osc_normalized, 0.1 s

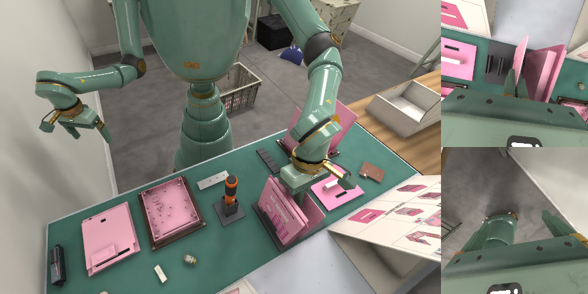R 463 -293 90, 0 0 -100, 0 -100 0, 110. L 614 390 146, 22 15 -96, 57 -82 0, 1. Camera 859 218 637, -61 -9 -79, -15 99 1

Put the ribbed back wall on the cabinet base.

[0.000, 0.000, 0.000, 0.000, 0.000, 0.000, -1.00, -0.001, -0.001, 0.083, 0.000, 0.000, 0.000, 0.99]
